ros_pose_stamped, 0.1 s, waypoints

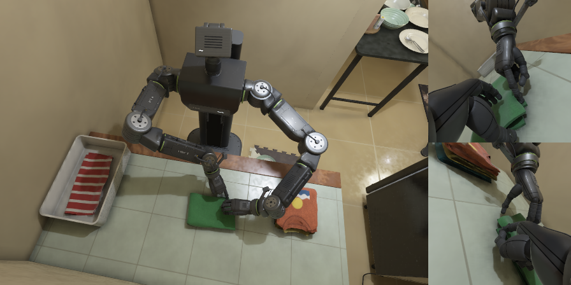R 455 114 872, 0 0 -100, 80 60 0, 0, tips 28 66 79, 24 92 102, 4 34 54, -9 31 50, -19 31 46. L 525 177 894, 2 -32 -95, -7 94 -32, 57, tips 12 -5 104, 18 -74 105, 4 -74 105, -10 -74 103, -23 -73 92. Base. Camera 760 122 1909, -46 -7 -89, -18 98 2
right_pose: {position: {x: 0.4546, y: 0.1138, z: 0.8718}, orientation: {x: 0.446, y: 0.895, z: 0.002, w: 0.001}}
right_gripper: {position: 0.0000}
right_thumb: {thumb_x: 0.0279, thumb_y: 0.0658, thumb_z: 0.0792}
right_index: {index_x: 0.0238, index_y: 0.0922, index_z: 0.1025}
right_middle: {middle_x: 0.0045, middle_y: 0.0337, middle_z: 0.0541}
right_ring: {ring_x: -0.0085, ring_y: 0.0314, ring_z: 0.0497}
right_little: {little_x: -0.0188, little_y: 0.0312, little_z: 0.0457}
left_pose: {position: {x: 0.5248, y: 0.1768, z: 0.8941}, orientation: {x: -0.036, y: 0.986, z: -0.164, w: 0.006}}
left_gripper: {position: 0.0566}
left_thumb: {thumb_x: 0.0125, thumb_y: -0.0047, thumb_z: 0.1044}
left_index: {index_x: 0.0176, index_y: -0.0741, index_z: 0.1050}
left_middle: {middle_x: 0.0035, middle_y: -0.0737, middle_z: 0.1051}
left_ring: {ring_x: -0.0101, ring_y: -0.0740, ring_z: 0.1026}
left_little: {little_x: -0.0227, little_y: -0.0728, little_z: 0.0923}
base: {forward: 0.0000, left: 0.0000, turn_left: 0.000}

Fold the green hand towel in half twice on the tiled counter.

right_pose: {position: {x: 0.4550, y: 0.1132, z: 0.8702}, orientation: {x: 0.445, y: 0.896, z: -0.001, w: 0.000}}
right_thumb: {thumb_x: 0.0275, thumb_y: 0.0663, thumb_z: 0.0795}
right_index: {index_x: 0.0230, index_y: 0.0910, index_z: 0.1029}
right_middle: {middle_x: 0.0046, middle_y: 0.0337, middle_z: 0.0549}
right_ring: {ring_x: -0.0086, ring_y: 0.0315, ring_z: 0.0496}
right_little: {little_x: -0.0186, little_y: 0.0312, little_z: 0.0456}
left_pose: {position: {x: 0.5250, y: 0.1783, z: 0.8943}, orientation: {x: -0.035, y: 0.987, z: -0.156, w: 0.004}}
left_gripper: {position: 0.0568}
left_thumb: {thumb_x: 0.0129, thumb_y: -0.0050, thumb_z: 0.1042}
left_index: {index_x: 0.0176, index_y: -0.0741, index_z: 0.1051}
left_middle: {middle_x: 0.0036, middle_y: -0.0748, middle_z: 0.1045}
left_ring: {ring_x: -0.0101, ring_y: -0.0742, ring_z: 0.1026}
left_little: {little_x: -0.0228, little_y: -0.0750, little_z: 0.0914}
base: {forward: -0.0002, left: 0.0001, turn_left: 0.000}
